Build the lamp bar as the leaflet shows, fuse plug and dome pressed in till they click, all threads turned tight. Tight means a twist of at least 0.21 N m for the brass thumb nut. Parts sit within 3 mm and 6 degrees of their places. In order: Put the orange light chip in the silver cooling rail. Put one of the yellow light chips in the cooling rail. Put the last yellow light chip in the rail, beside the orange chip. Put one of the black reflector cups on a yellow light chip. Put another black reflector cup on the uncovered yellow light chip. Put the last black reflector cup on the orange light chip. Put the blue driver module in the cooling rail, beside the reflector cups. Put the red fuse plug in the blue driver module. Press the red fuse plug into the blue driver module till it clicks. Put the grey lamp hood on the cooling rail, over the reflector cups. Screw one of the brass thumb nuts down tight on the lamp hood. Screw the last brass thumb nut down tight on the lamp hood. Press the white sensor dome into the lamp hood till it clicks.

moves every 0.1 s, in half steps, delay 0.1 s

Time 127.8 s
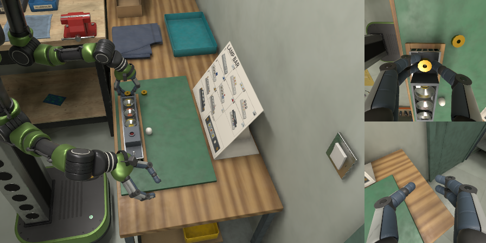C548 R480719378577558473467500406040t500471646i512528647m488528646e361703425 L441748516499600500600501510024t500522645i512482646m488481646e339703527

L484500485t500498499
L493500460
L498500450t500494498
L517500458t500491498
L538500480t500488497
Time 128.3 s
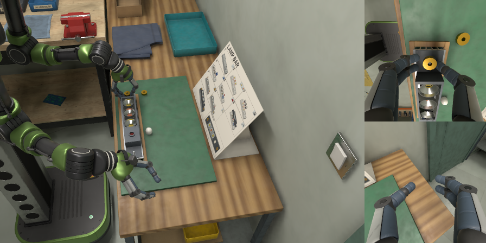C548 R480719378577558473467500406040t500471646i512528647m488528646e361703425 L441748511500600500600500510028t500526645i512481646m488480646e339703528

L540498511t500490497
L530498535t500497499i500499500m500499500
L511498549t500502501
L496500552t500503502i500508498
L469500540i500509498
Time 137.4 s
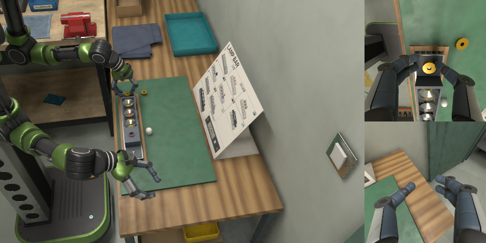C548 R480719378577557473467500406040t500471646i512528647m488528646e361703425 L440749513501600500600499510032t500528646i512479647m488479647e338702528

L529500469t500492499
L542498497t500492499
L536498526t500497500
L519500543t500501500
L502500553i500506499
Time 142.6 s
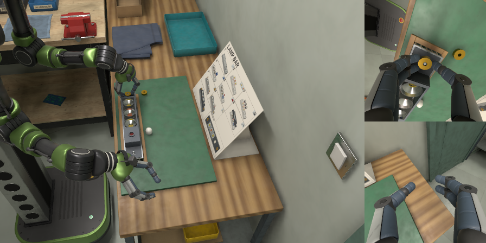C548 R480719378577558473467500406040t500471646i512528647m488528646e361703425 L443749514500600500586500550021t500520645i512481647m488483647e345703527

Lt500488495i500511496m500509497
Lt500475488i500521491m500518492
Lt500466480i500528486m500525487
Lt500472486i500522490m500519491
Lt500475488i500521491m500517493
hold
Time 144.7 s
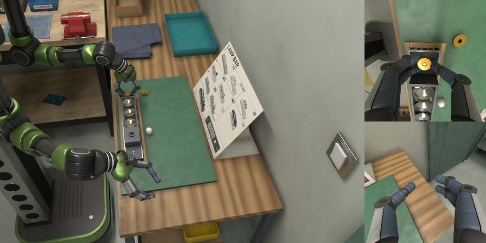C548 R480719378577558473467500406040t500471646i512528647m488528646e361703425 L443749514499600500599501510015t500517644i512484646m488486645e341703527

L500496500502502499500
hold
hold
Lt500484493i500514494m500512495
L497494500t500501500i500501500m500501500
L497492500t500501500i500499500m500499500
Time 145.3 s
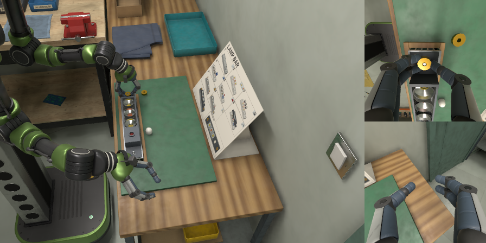C548 R480719378577558473467500406040t500471646i512528647m488528646e361703425 L443749514500600501600500509017t500518644i512483646m488485645e341703527

Lt500502500i500498500m500498500
Lt500502500i500498500m500498500
L498500501500496500500
L497502502500476500500i500499499m500499499
L497502502500452500500t500499499
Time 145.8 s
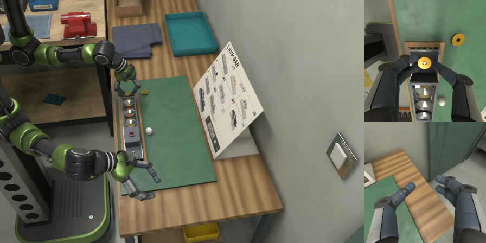C548 R480719378577557473467500406040t500471646i512528647m488528646e361703425 L443749514500600501599500512023t500521644i512480646m488482646e341703527

L497502500499434498500t500499500
L498500501499430498500t500499500
L498500501500446500500t500499500
hold
hold
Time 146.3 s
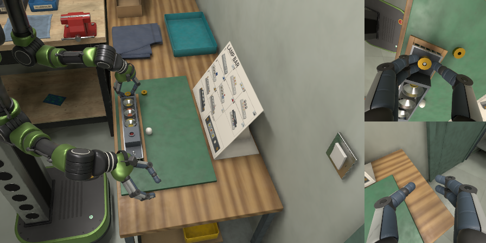C548 R480719378577558473467500406040t500471646i512528647m488528646e361703425 L443749514500600500587500549023t500521644i512479646m488482645e345703527

hold
Lt500498499
hold
Lt500504502i500503501m500501502
Lm500497502
Li500503501
Lt500500501i500501500m500501500
Lt500486495i500510496m500512496
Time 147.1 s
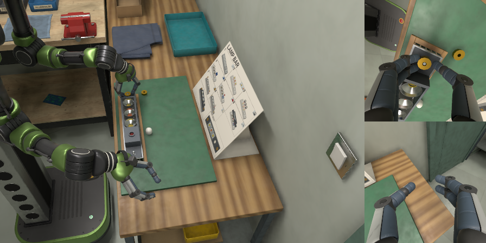C548 R480719378577558473467500406040t500471646i512528647m488528646e361703425 L443749514500600500586500550026t500524646i512481647m488480647e345703527

Lt500473487i500520491m500522491
Lt500468481i500526487m500526487
Lt500470483m500524489
Li500527488m500525489
Li500527487
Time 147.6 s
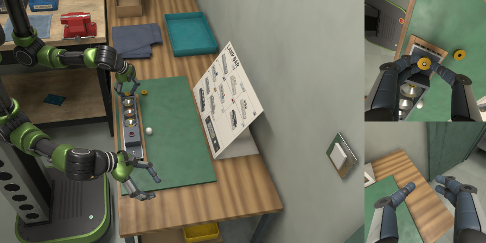C548 R480719378577558473467500406040t500471646i512528647m488528646e361703425 L443749514499600500586501550016t500517643i512483646m488485645e345703527

Lm500524489
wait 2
L498496501500516497500
L498496501499532498500
L498496501499546498500
L497496502500550500500
L497498502502552499500
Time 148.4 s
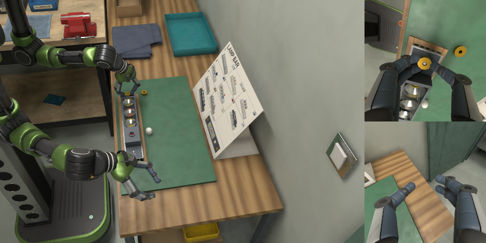C548 R480719378577558473467500406040t500471646i512528647m488528646e361703425 L443749514499600500594501535016t500517643i512483646m488486645e343703527

L497498502502550499500
L498496501500536497500
hold
hold
hold
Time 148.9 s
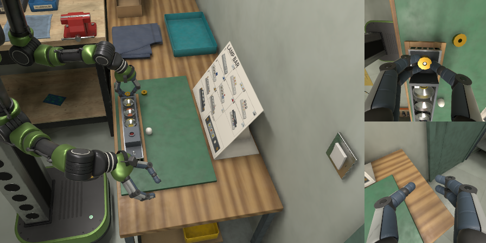C548 R480719378577558473467500406040t500471646i512528647m488528646e361703425 L443749514500600500599500510015t500517643i512482646m488487645e341703527

L498498504
L498498504500502500500
hold
Lt500472485i500528486
hold
L498496504t500485494i500515495m500511496
Lt500499500i500501500m500501500
L498494504t500501500i500499500m500499500
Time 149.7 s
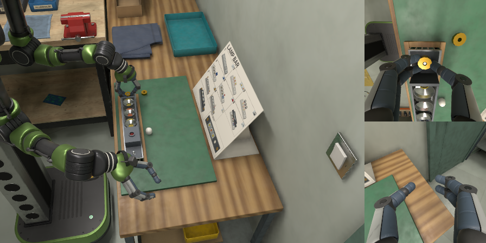C548 R480719378577558473467500406040t500471646i512528647m488528646e361703425 L443749514500600500600500510016t500518643i512482646m488487645e341703527

Lt500502500i500498500m500498500
L497496502m500499499
hold
L497500500500488500500t500500499
L498500501500464500500
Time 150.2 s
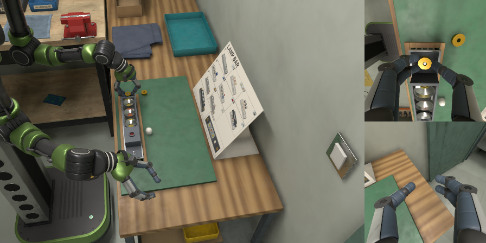C548 R480719378577558473467500406040t500471646i512528647m488528646e361703425 L443749514500600500600500509022t500521644i512480646m488483645e341703527

L498502501500442500500
L498500501500428500500
L498500501502436499500t500499500
L498500501502458499500t500498500
hold
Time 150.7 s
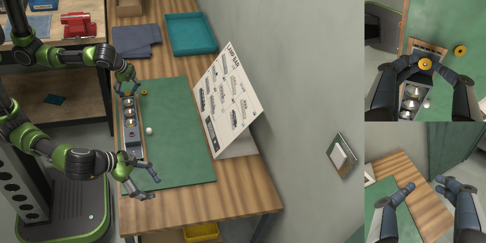C548 R480719378577558473467500406040t500471646i512528647m488528646e361703425 L443749514500600500589500546023t500521643i512480646m488483645e345703527

Lm500503499
hold
hold
Lt500504502i500504500m500498501
Lm500497501
Lt500504502i500504500
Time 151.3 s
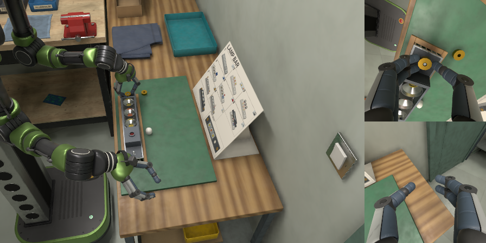C548 R480719378577558473467500406040t500471646i512528647m488528646e361703425 L443749514500600501586500550025t500523645i512482646m488481646e345703527

Lt500501501i500499500m500499501
Lt500487495i500509496m500510497
Lt500473488i500519492m500520492
Lt500467482i500526488m500526488
Lt500475488i500521491m500520491
Lt500473486i500524489m500523490
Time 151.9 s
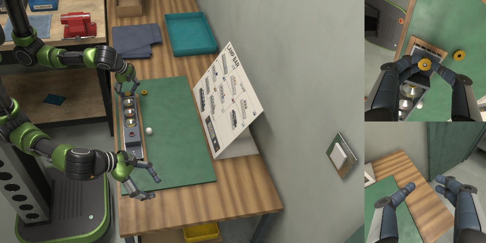C548 R480719378577558473467500406040t500471646i512528647m488528646e361703425 L443749514500600500586500551016t500518643i512485645m488484645e345703527

Lt500472485i500525488m500524489
hold
Lm500523489
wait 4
L497496500
hold
hold
L499494498499516498500
L499494498499532498500
L499496498499546498500
L499496498500552500500
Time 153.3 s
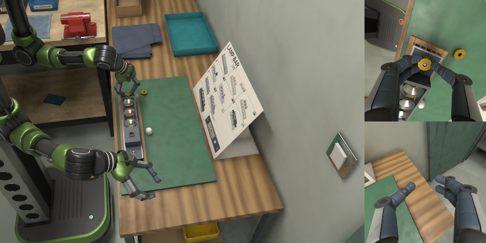C548 R480719378577558473467500406040t500471646i512528647m488528646e361703425 L443749514500600500591500542016t500518643i512485645m488485645e343703527

L499496498500554500500
L499494498502550499500
L497494500500538497500
hold
L497498500500498500500
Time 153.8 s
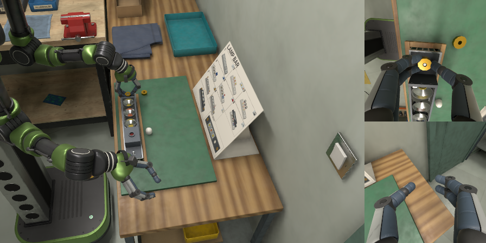C548 R480719378577558473467500406040t500471646i512528647m488528646e361703425 L443749514500600500599500512016t500518643i512485645m488485645e341703527

hold
hold
hold
hold
Lt500476488i500522490m500520491
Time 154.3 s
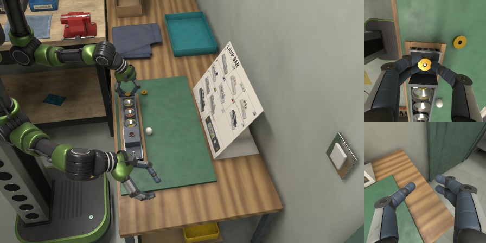C548 R480719378577558473467500406040t500471646i512528647m488528646e361703425 L443749514499600500599501515016t500518643i512485645m488485645e342703527

L497496500t500489496i500510497m500509497
L497494500t500501500i500499500m500499500
Lt500502500i500498500m500498500
L498494501t500502500i500497500m500497500
L498492501t500503500i500497500m500497500
L498484501t500507501i500491500m500491500
L498474501500498500500t500507501
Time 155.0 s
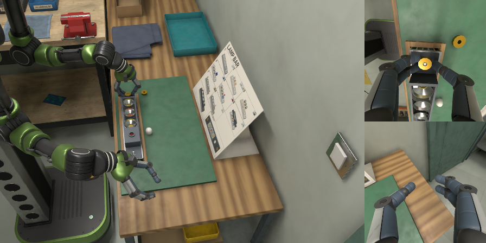C548 R480719378577558473467500406040t500471646i512528647m488528646e361703425 L443748514499600500599500514025t500523644i512481646m488480646e342703527

L504452505500484500500t500504502i500493501m500494501
L511434512500466500500m500497501
L524438522500436500500t500501501
L535458531500410500500i500499500
L543480535500392500500
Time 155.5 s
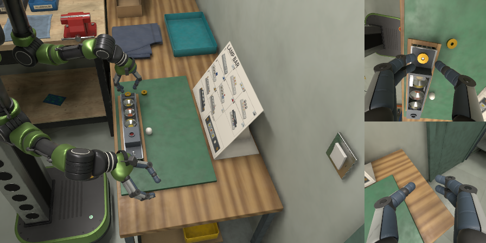C548 R480719378577557473467500406040t500471646i512528647m488528646e361703425 L445739516499600500594501535039t500529646i512473647m488473647e349704526

L547492540502384499500
L547502540502380499500
L547514540502382499500
L543540538502388499500
L537564535503402500500
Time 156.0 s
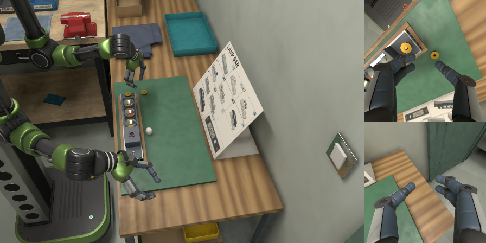C548 R480719378577558473467500406040t500471646i512528647m488528646e361703425 L455739524500600499539501592039t500529646i512473647m488473647e367703523

L525574524503432500500
L512568513502462499500
L504546505502484499500
L500526503
hold
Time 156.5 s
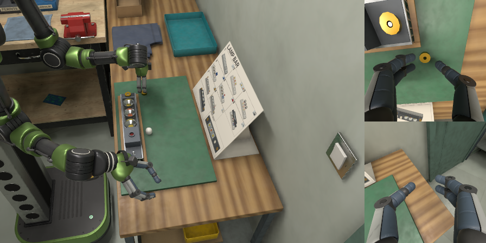C548 R480719378577558473467500406040t500471646i512528647m488528646e361703425 L459751528500600500502500600039t500529646i512472647m488473647e374701522

hold
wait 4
L497500500
hold
hold
L498506501
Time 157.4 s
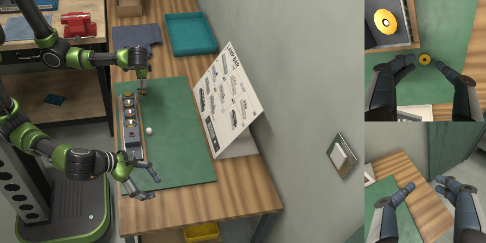C548 R480719378577558473467500406040t500471646i512528647m488528646e361703425 L459752528500600501502499600039t500529646i512472647m488473647e374701522

L500514503
L500526503497498500500
L500534503
L498530501
L498520501
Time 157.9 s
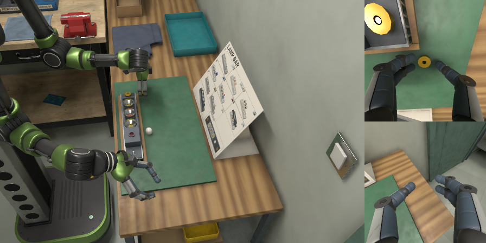C548 R480719378577558473467500406040t500471646i512528647m488528646e361703425 L460757528500600499501501600039t500529646i512472647m488473647e374701522

hold
hold
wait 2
Lt500491500i500508500m500508500
Lt500488500i500512500m500512500
Lt500488500i500512500m500512500
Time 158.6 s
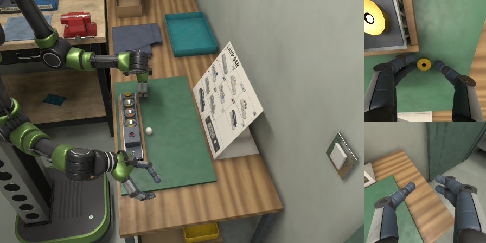C548 R480719378577558473467500406040t500471646i512528647m488528646e361703425 L459758528500600499501501600031t500525646i512476647m488476647e374701522

Lt500496499i500503499m500503499
Lt500494497i500504498m500504498
Lt500490495i500507497m500507497
hold
Lt500491497i500508498m500508498
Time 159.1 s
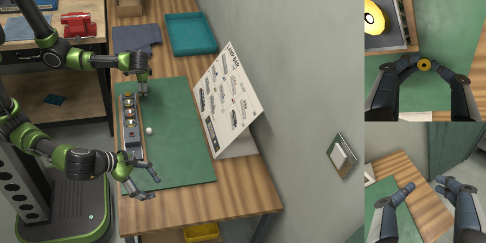C548 R480719378577558473467500406040t500471646i512528647m488528646e361703425 L459758528500600499501501600018t500517644i512482646m488482646e374701522

hold
Lt500492498
Lm500508497
hold
L497496500
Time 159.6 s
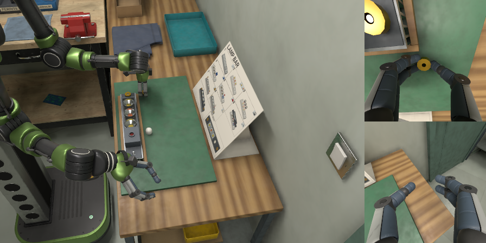C548 R480719378577558473467500406040t500471646i512528647m488528646e361703425 L459758528500600499501501600018t500517645i512482646m488483646e374701522

L497486500
L499470498
L499440491502504499500
L498412477500506500500
L496398444500516500500
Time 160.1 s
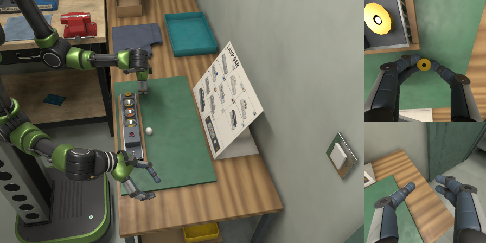C548 R480719378577558473467500406040t500471646i512528647m488528646e361703425 L460753527500600500502500600018t500518645i512483646m488483646e374701522

L496400406500524500500
L496422372500534500500
L496448352500540500500
L495472340500542500500
L495488336498544501500
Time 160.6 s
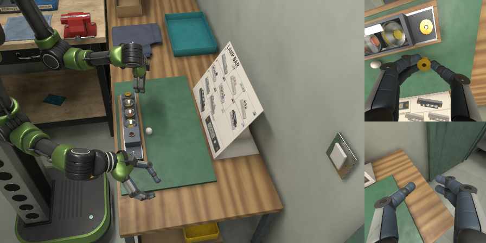C548 R480719378577558473467500406040t500471646i512528647m488528646e361703425 L459736506500600500521500598018t500518645i512483646m488483646e376700516

L493496334498544501500
L493498334498544501500
L493498334500544500500
L493498334499544498500
L495498333497544500500
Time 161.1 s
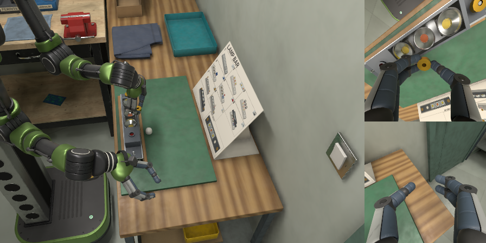C548 R480719378577558473467500406040t500471646i512528647m488528646e361703425 L458736472500600501550499587018t500518645i512483646m488483646e381697504

L495500336497544500500
L495510343498542501500
L494520356497538500500
L496534392497528500500
L495542432497518500500
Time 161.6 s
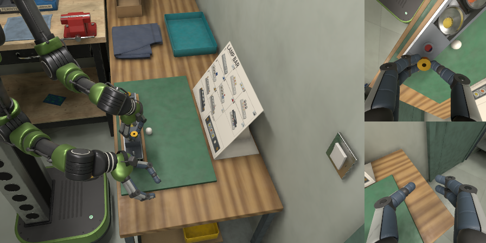C548 R480719378577558473467500406040t500471646i512528647m488528646e361703425 L458738440500600501573500569018t500518645i512483646m488483646e386690489

L498536470
L497522490499504498500
hold
hold
hold
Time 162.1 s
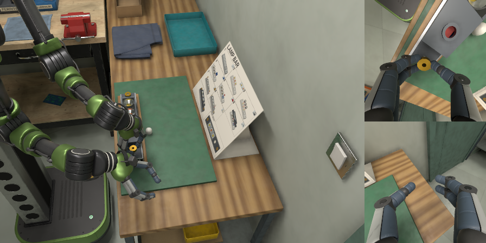C548 R480719378577558473467500406040t500471646i512528647m488528646e361703425 L457744434500600500577500564018t500518645i512483646m488483646e386689487

L498498501
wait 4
L498498504
hold
hold
hold
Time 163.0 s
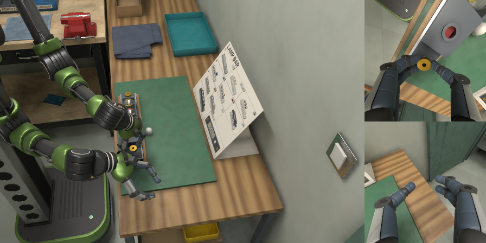C548 R480719378577558473467500406040t500471646i512528647m488528646e361703425 L457744434500600500577500564018t500518645i512483646m488483646e386689488

L498498501
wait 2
L498500501498500501500
L498504501496500505500
L498506501495500506500
L497510500496500505500
L498512501
L498512501
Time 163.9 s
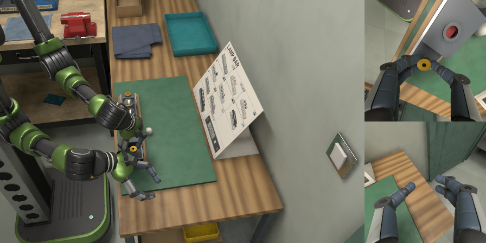C548 R480719378577558473467500406040t500471646i512528647m488528646e361703425 L457745434497600498577503564018t500518645i512483646m488483646e387689488

L498512501
L498512501
L498512501
L498512501
L498510501
